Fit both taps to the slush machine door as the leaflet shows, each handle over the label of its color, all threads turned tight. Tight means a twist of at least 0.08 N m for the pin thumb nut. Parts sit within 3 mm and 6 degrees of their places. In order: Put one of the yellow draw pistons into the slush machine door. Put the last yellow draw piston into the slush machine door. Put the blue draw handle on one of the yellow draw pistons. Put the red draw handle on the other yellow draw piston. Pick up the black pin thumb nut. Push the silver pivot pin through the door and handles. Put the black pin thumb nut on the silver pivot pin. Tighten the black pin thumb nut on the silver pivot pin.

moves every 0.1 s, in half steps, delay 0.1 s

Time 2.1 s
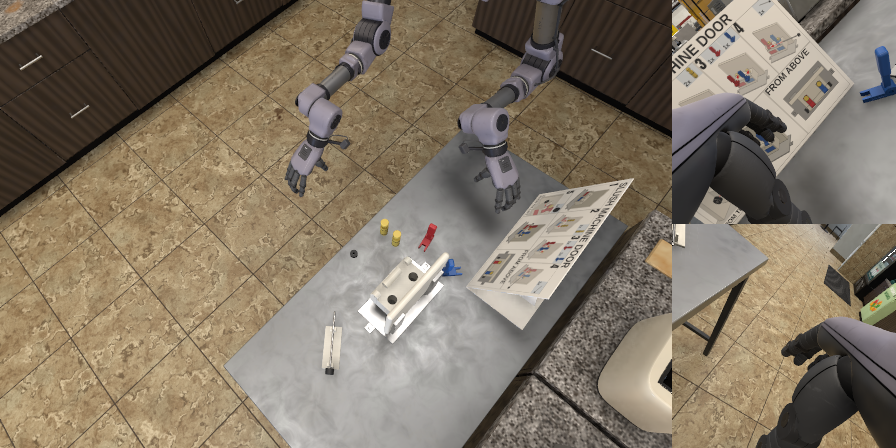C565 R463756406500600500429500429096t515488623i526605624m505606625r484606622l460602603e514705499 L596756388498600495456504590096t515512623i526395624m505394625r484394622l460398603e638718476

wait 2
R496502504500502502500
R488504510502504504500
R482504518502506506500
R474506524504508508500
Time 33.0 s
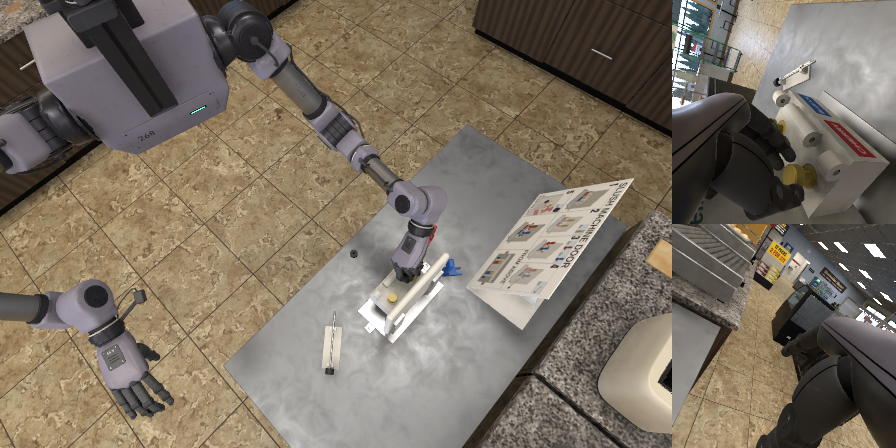C565 R391711260517594471549466420096t515488623i526605624m505606625r484606622l460602603e320611290 L534755330530589465577498563024t515475624i522436626m505436625r488457555l472460551e486711417

L470476544492468514500t500502500r500502507l500501504
L470480550488456518500t500499500i500498500r500502506l500501505
L480482548486448520500r500501505l500501505
L490484544484442524500
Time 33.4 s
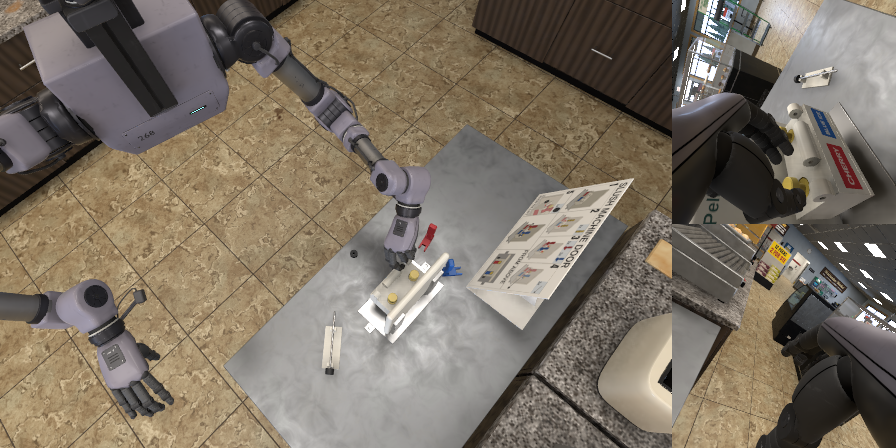C565 R391711260517594471549466420096t515488623i526605624m505606625r484606622l460602603e320611290 L528749339530590468557510581035t515479624i523429625m505429625r489460563l473462556e483712435

L498488540482440526500
L508490534484438524500r500500501l500500501
L516494530484436524500
L520498524484438524500
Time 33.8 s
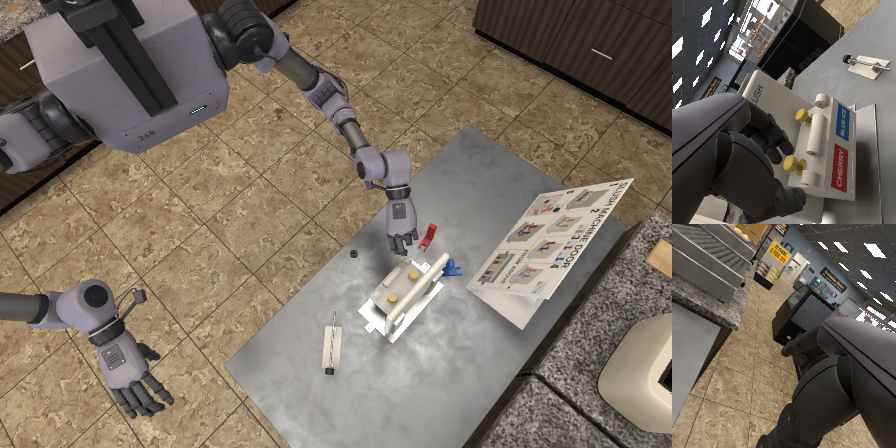C565 R391711260517594471549466420096t515488623i526605624m505606625r484606622l460602603e320611290 L528747348527592470512528595034t515478624i523428625m505429625r489460566l473462559e478711452

L526498520484438524500
L530500516484438524500
L534504512484436524500
L538506508484436522500
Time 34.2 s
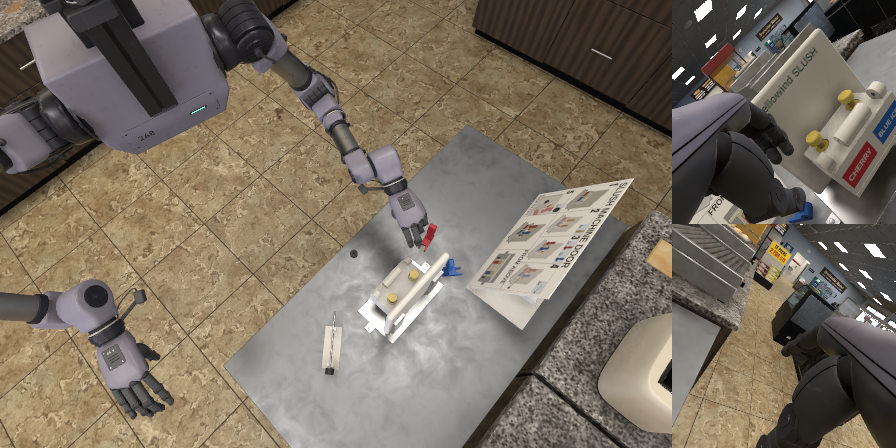C565 R391711260517594471549466420096t515488623i526605624m505606625r484606622l460602603e320611290 L534746352523593470463536585034t515478624i523428625m505429625r489460566l473462559e471713455

L542506504484436522500
L546508498486436524500
L550512494486438524500
L554514486486440522500
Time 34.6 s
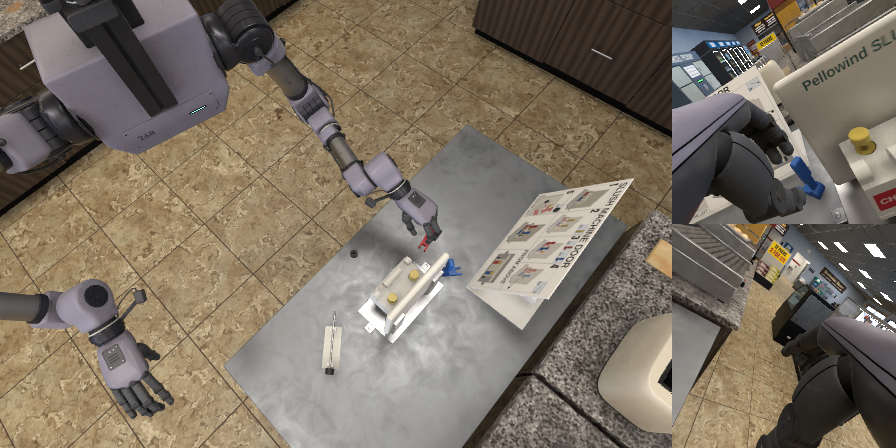C565 R391711260517594471549466420096t515488623i526605624m505606625r484606622l460602603e320611290 L543748352519593469422534553034t515478624i523428625m505429625r489460566l473462559e466717447

L556516482488440522500
L554516474488446520500
L550518470490454516500
L546518468494462514500
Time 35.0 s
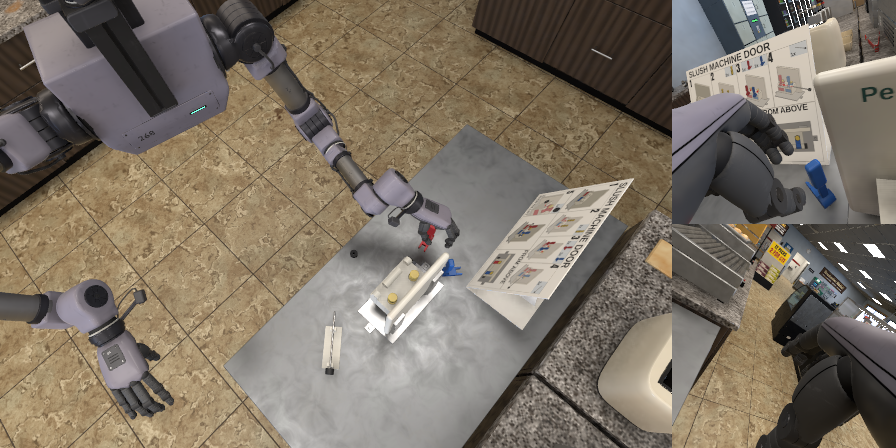C565 R391711260517594471549466420096t515488623i526605624m505606625r484606622l460602603e320611290 L555751348517593467404523513034t515478624i523429625m505429625r489460566l473462559e469719431

L540518468494470512500
L530520474496480506500
L518520484498490502500
L506512492500496502500
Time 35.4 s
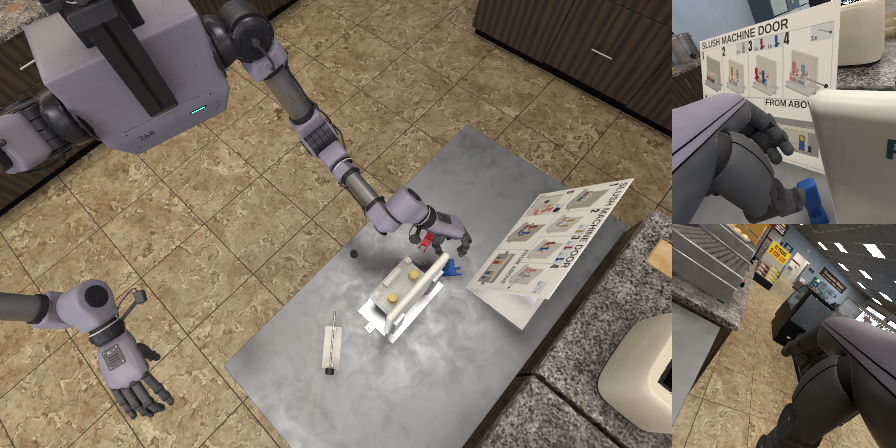C565 R391711260517594471549466420096t515488623i526605624m505606625r484606622l460602603e320611290 L563755342517593466401516494034t515478624i523428625m505429625r489460566l473462559e473717417

L502504498
hold
hold
L502522498
